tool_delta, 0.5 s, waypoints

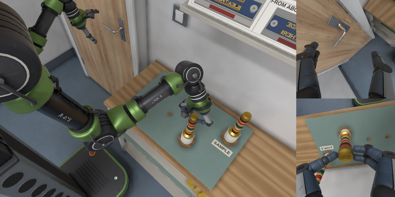R 169 738 393, -1 100 0, -70 -1 72, 32, tips 0 -25 128, 12 24 129, -12 23 129. L -282 658 883, 37 76 54, -3 59 -81, 126, tips 0 75 145, 12 -74 147, -12 -74 147. Base. Camera 1775, -2 83 56, 100 2 0

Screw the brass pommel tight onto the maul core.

R499500499502499388499t500498502i500497501m500497501 L500500500 B500500500
